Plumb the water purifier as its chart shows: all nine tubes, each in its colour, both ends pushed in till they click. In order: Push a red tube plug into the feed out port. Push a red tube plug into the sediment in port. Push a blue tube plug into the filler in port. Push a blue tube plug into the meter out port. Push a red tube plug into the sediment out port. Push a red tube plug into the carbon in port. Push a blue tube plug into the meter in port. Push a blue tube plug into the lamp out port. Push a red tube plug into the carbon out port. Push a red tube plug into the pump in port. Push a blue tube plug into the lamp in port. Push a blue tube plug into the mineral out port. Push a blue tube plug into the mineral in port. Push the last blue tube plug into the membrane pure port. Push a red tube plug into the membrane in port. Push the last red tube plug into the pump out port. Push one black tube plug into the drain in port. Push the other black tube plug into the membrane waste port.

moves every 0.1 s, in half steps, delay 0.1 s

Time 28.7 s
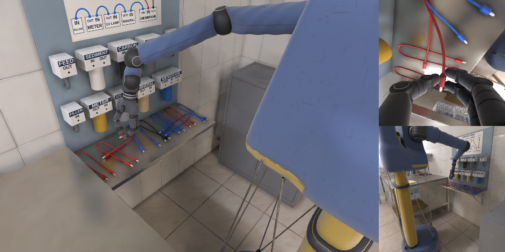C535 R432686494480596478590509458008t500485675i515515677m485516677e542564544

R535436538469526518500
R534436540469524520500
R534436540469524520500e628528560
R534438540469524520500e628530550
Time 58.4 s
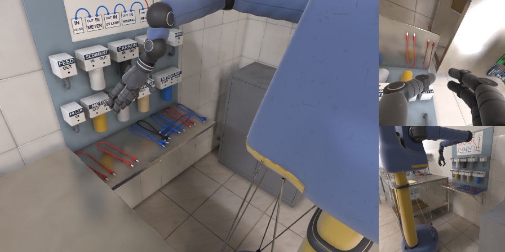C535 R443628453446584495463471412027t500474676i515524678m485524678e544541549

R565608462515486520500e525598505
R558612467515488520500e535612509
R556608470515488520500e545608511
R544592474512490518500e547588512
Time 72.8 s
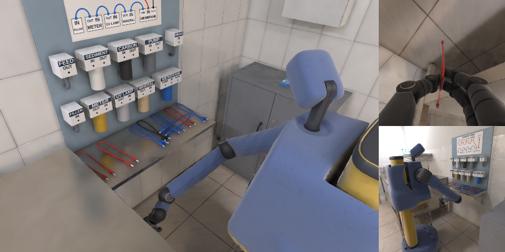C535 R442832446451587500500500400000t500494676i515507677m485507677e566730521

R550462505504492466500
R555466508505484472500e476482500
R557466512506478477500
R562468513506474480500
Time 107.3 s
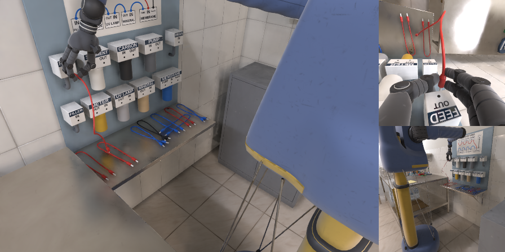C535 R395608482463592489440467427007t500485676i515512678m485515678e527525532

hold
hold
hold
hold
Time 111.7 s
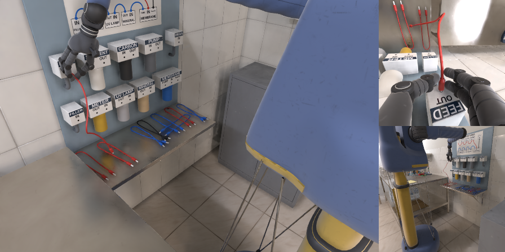C535 R391610485455589496438465429008t500483677i515512679m485516679e529526533

Ri500493499
Ri500493499
Rt500506498i500496498m500497499
Rt500512495i500492496m500493498
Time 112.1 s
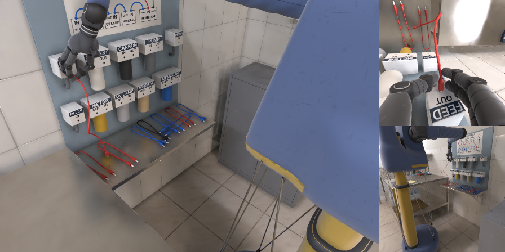C535 R391610485455589496438465429008t500482677i515508679m485517678e528526533

Rt500517493i500488494m500488497
Rt500517492i500488494m500489496
Rt500514494i500490495m500491497
hold
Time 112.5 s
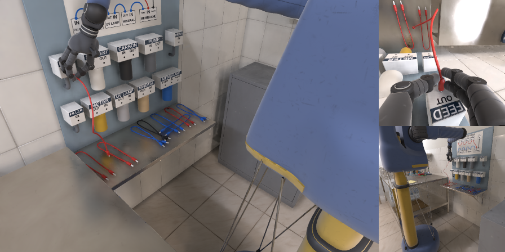C535 R391610485455589496438465429004t500485677i515507678m485515677e529526533

hold
hold
hold
hold
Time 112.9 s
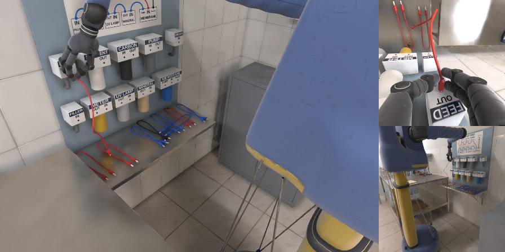C535 R391610485455589496438465429004t500485677i515507678m485515677e529526533

hold
hold
hold
R498494499492500490500
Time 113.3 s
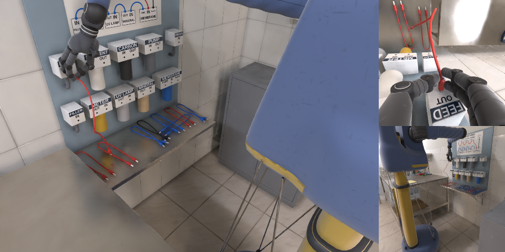C535 R391610485455589496438465429004t500485677i515507678m485515677e529526533

R494490501485502483500
R492490502489502488500t500511496i500492497m500493498
R489494505t500513495i500490496m500492497
R489496509t500515494m500491497
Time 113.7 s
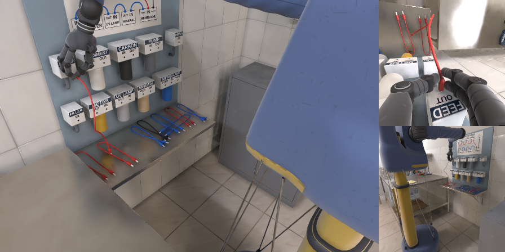C535 R391609485462592490435466432004t500485677i515507678m485515678e526526530

R488496511t500516493i500488495m500489496
R488498511500502500500
hold
R493498503
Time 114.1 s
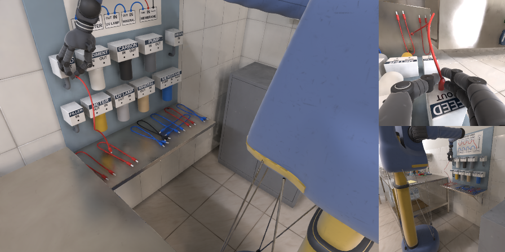C535 R390609487462592490435466433003t500485677i515507678m485515678e525526529

hold
hold
R498498499
R502498494i500489495
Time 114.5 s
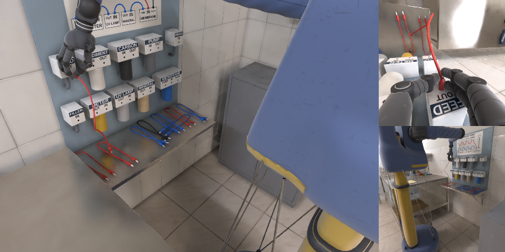C535 R390609487462592490434466433003t500485677i515506678m485515678e525526529

R502498494t500510495i500496496m500494497
Rt500498498i500508499m500502499
Rt500490500i500516500m500508500
Rt500489501i500516501m500509501
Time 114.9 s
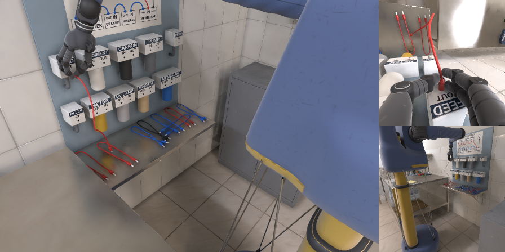C535 R390609486462592490434466433006t500485676i515509677m485516677e525526529

Rt500491501
Rt500496501i500505501m500503501
R502498497t500499500i500501500
Rt500501500
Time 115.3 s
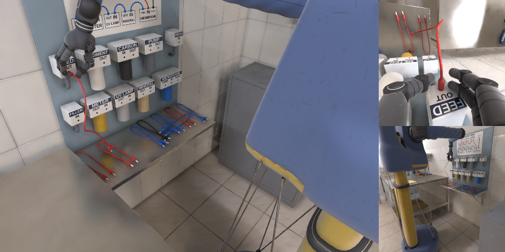C535 R390609486462592490434466433028t500474677i515524678m485524678e525526529

hold
hold
hold
hold
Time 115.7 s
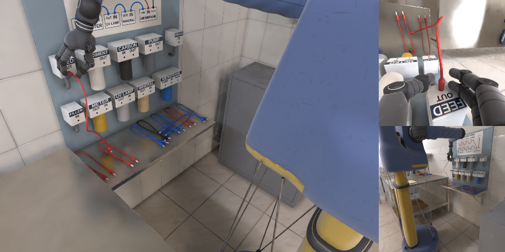C535 R390609486462592490434466433027t500475677i515524678m485524678e525526529

hold
hold
hold
hold
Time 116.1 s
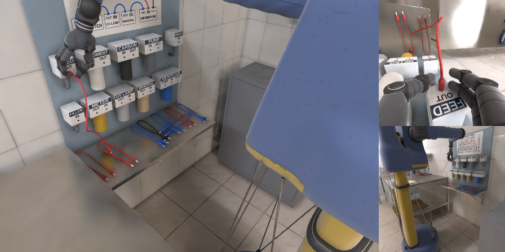C535 R390609486462592490434466433027t500475677i515524678m485524678e525526529

hold
hold
hold
hold
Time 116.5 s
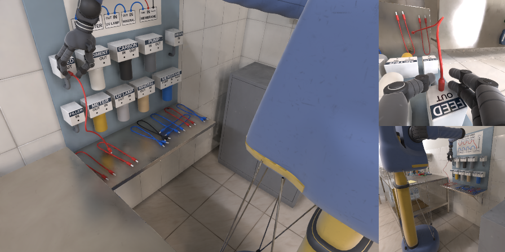C535 R390609486462592490434466433027t500475677i515524678m485524678e525526529

hold
R509488494t500499500
R520476492497502501500t500497500i500502500m500502500
R539468492489508505500e537504542
R557470495480518508500t500497500i500504500m500504500e564524570
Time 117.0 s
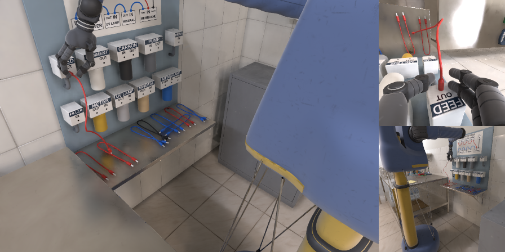C535 R392607485462592490434465433029t500474677i515525678m485525678e527525531

R573478496469528513500t500497500e590558592
R582488497460538516500t500498500
R580510499454544517500t500497500i500503500m500503500
R576532498449548519500
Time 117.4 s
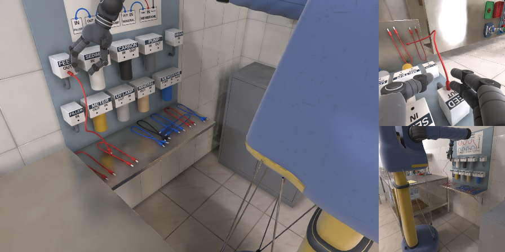C535 R407602485449583480426445461036t500470677i515528678m485529678e550541553

R561560495449546519500t500498500e621654560
R545586494453544516500e610644541
R529604493457542514500e596642519
R520618492458540513500e589652500
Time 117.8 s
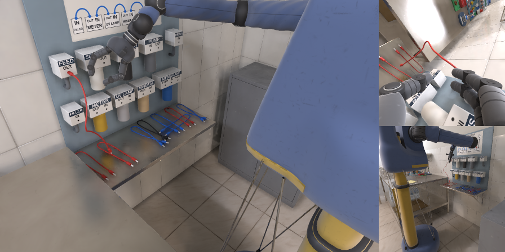C535 R418613484434570474427432501040t500468677i515531678m485531678e567562561

R517622492461538512500e586662483
R518622495462538513500e586656473
R518622495462538513500e583650462
R516620494464538514500e580644450
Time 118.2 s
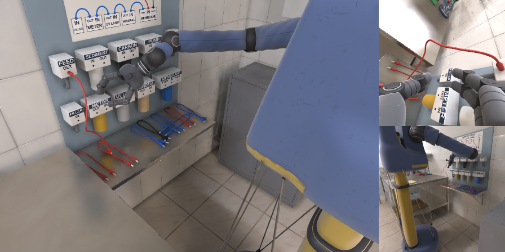C535 R422639483421556477440433544041t500468677i515531678m485531678e587599557

R517624492462540513500e576642438
R516624494463540511500e570636429
R516628494463540511500e565630418
R513630492464540514500e555624407
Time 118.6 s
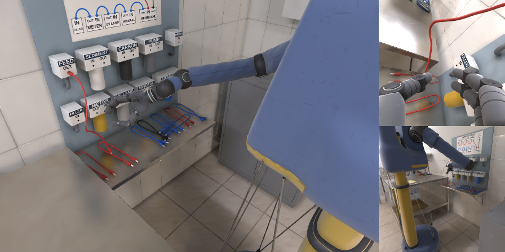C535 R425664483412546486461446575041t500468677i515531678m485531678e601626544

R510632492464540514500e544616399
R506628492468538512500e529602399
R502610494473532508500e515582406
R499582494481524507500e506558427
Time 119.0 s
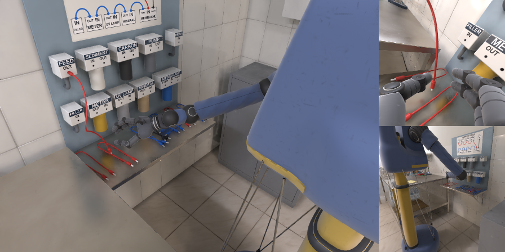C535 R427690482407537500486465593041t500468677i515531678m485531678e607646525

R499556494489516505500e500538450
R498528496495510504500
hold
hold
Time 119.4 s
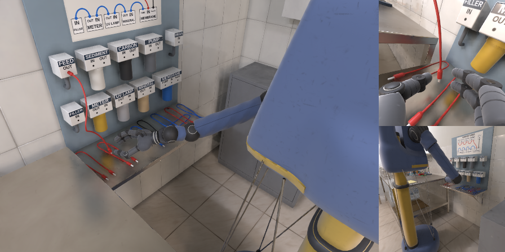C535 R426700482406535506496473596041t500468677i515531678m485531678e608651518

hold
hold
hold
R494502494t500501500i500499500m500499500
R487506494t500505500i500496500m500496500
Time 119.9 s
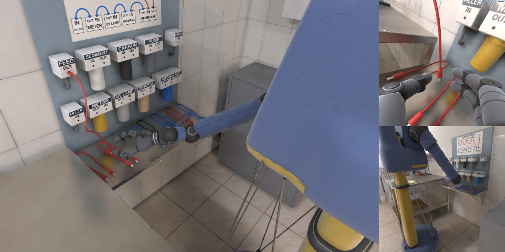C535 R426700482406535506497473596041t500468677i515531678m485531678e608651518

R476512493498500499500t500503499i500498499m500497499
R465514495t500503500i500497500m500496500
R463514497498502499500t500502500i500499500m500498500
R466510496t500505499i500497499m500496499e466498489
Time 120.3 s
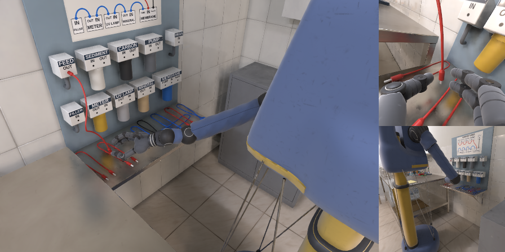C535 R420703481407535506497473596034t500471676i515528678m485527678e601652514

R478508497t500505500i500495500m500495500
R487502498t500504500m500495500
R494500498t500503501
Rt500504500i500496500m500495500
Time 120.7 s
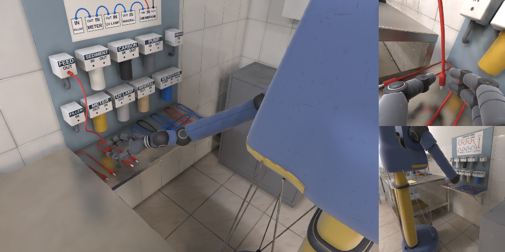C535 R416705481407535507497474597025t500476676i515524678m485523678e598652513

Rt500505500i500496500m500495500
Rt500505500i500496500m500495500
Rt500505500i500496500m500495500
Rt500505500i500496500m500495500
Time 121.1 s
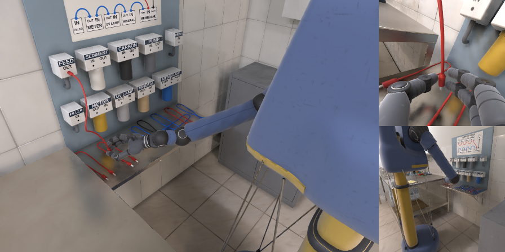C535 R416705481407535507497474596014t500482677i515519678m485517678e598652513

Rt500501500i500496500m500499500
Rt500499500i500495500
Rt500502499i500499500m500497499
Rt500508497i500498499m500494498
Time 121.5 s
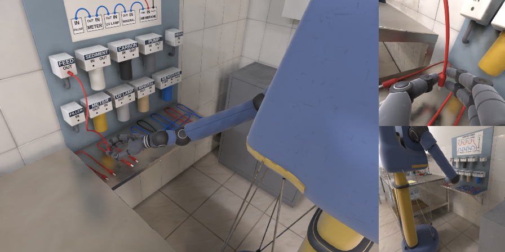C535 R416705481407535507497474596011t500482677i515515678m485516679e598652513

Rt500512496i500496498m500491497
Rt500512496i500493497m500490497
Rt500511496
hold
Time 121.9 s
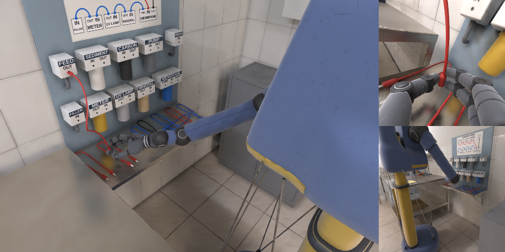C535 R416705481407535507497474596008t500485676i515516678m485515678e598652513

Rm500490496
hold
hold
hold
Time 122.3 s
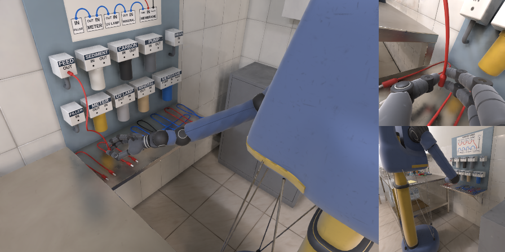C535 R416705481407535507497474596008t500485677i515516678m485515679e598652513

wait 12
R506484499506494499500t500513495i500491497m500489496
R513466499514486497500t500515493i500489496m500487495
R522438500526474493500t500516493e510446579
R529416500537462489500m500486495e508422602
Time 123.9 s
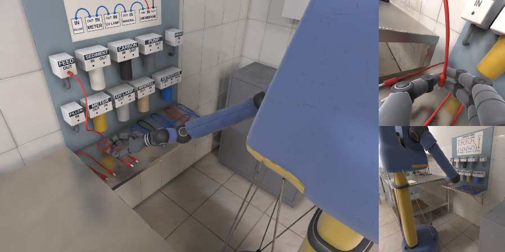C535 R418700481407536503491468594007t500485676i515515678m485515678e600647521

R534396504543454486500e517426596
R537388503547450484500e514424587
R532388502547448484500e491404593
R523388506546450485500e468380597
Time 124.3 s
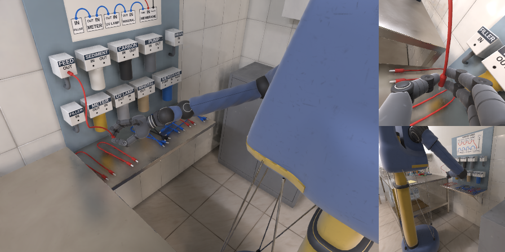C535 R425680482412546488460443572007t500485676i515515678m485515679e601631540

R517394507543452486500e453370591
R512394508542454485500e442364579
R507394512542454485500e432360565
R504394512542454485500e426356552
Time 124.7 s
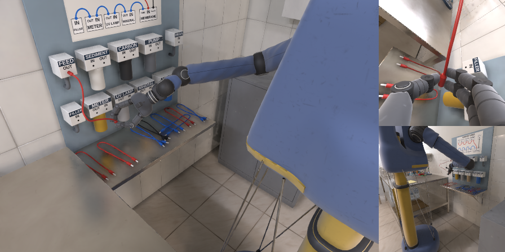C535 R428661484421557478439431539007t500485676i515515678m485515679e594611553

R501396513543454483500e423356540
R498394513543454483500e419350530
R492394516543454483500e414348517
R484394520544454484500e413346504
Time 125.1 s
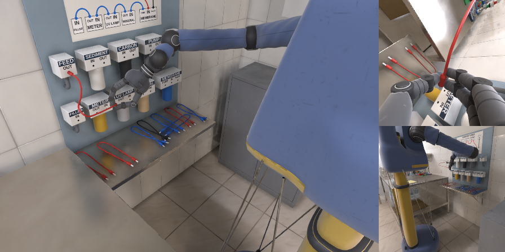C535 R429640487435571474427432496007t500485676i515515678m485515679e580583562

R473396525546452483500e402340487
R455400535547452484500e399342471
R442408540546454485500e396350454
R438426542541458486500
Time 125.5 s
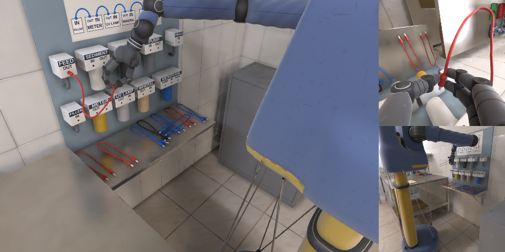C535 R424620494450584480430447452007t500485676i515515678m485515679e562551560

R447450536532466488500
R462468525522478493500
R478484514513488495500
hold
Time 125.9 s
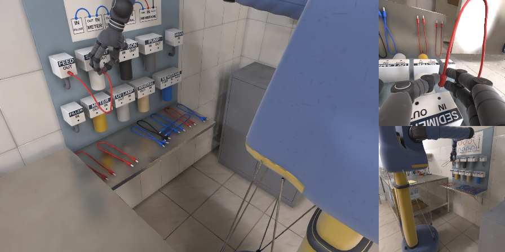C535 R413609502461591489443467425007t500485676i515515678m485515679e546530550

hold
R501498496502500501500
hold
hold
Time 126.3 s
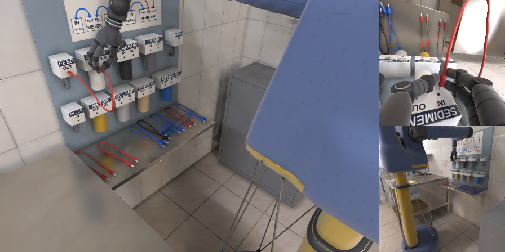C535 R412609503461592490444468423007t500485676i515515678m485515679e546529550

hold
hold
hold
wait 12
R497498501502498501500
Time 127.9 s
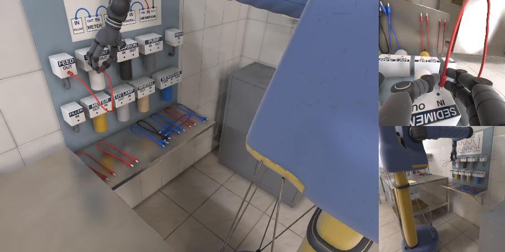C535 R412609503461592490444468423007t500485676i515515678m485515679e546529550

R494498506502494501500
R493498507502494501500
R494498506503494502500
R495498504
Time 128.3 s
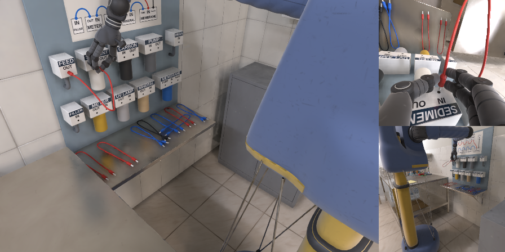C535 R411609505461591490447469421007t500485676i515515678m485515679e546529550

R496496502
R494496501
R492498502
R492498504
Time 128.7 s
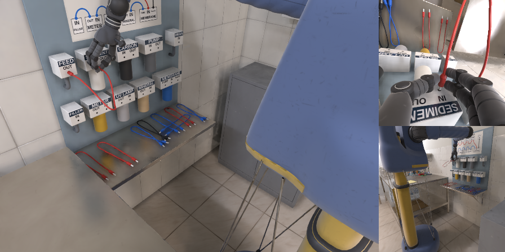C535 R410609506460591490448469420007t500485676i515515678m485515679e546529550

R492498504
hold
R498496499
hold
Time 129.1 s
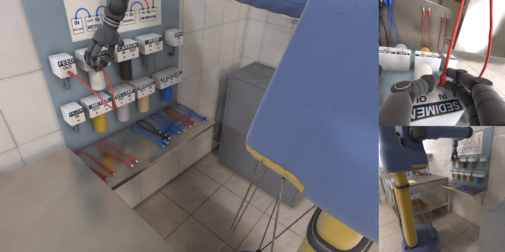C535 R408609507460591490448469420007t500485676i515515678m485515679e545529549

hold
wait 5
R498498499
R494498501
R494496501
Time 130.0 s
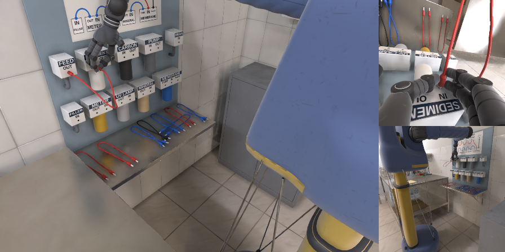C535 R408609507460591490448469420007t500485676i515515678m485515679e545529549

R494496501
hold
hold
R498496499
hold
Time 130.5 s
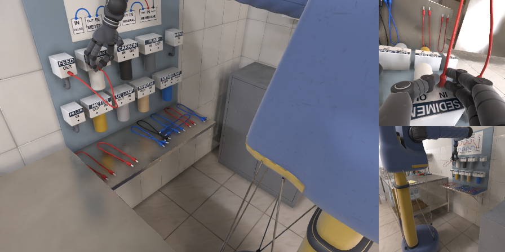C535 R408609508461591490448469420007t500485676i515515678m485515679e544529549

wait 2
Rt500510495i500493497m500491496
Rt500499498i500501499m500500498
Rt500492500i500506500m500506499
Rt500491501i500507501m500507500
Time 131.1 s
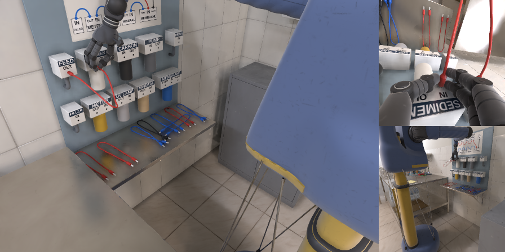C535 R408609508460591490448469420009t500484676i515516677m485515678e544529549

Rt500492501i500507501m500507500
Rt500497500i500503500m500503500
Rm500501500
R502498494499502502500t500501500i500499500
